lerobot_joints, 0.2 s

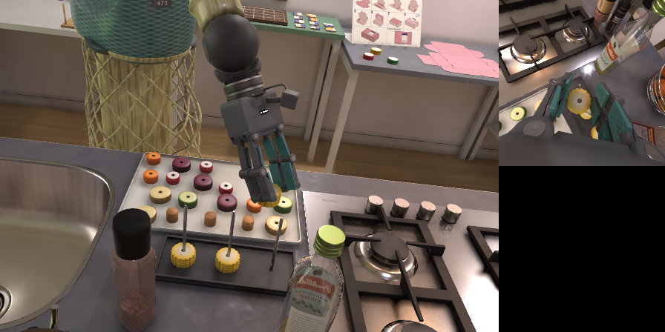R joints 126 -8 1 74 26 -19 151, 1035 -89 188, 55 15 -82, 27 -96 1, 42. Torso joints 719. Base. Camera 1476 -419 592, -70 44 -56, 46 88 11
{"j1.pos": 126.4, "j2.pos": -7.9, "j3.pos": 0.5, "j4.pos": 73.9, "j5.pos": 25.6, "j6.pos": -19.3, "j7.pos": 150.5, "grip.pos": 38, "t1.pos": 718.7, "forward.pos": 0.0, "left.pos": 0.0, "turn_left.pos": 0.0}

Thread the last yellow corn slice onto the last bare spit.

{"j1.pos": 124.9, "j2.pos": -8.7, "j3.pos": -0.4, "j4.pos": 70.8, "j5.pos": 25.8, "j6.pos": -21.0, "j7.pos": 151.4, "grip.pos": 36, "t1.pos": 718.7, "forward.pos": -0.2, "left.pos": 0.0, "turn_left.pos": 0.0}
